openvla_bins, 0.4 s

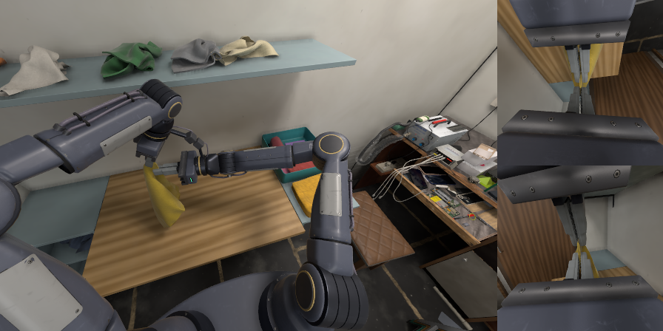R -289 16 578, -99 11 -11, -16 -71 68, 3. L -299 -11 550, -47 60 65, 0 73 -68, 2. Base. Camera 1570, 0 -68 -73

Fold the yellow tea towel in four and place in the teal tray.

128 128 128 128 128 128 12 128 128 128 128 128 128 5 128 128 128
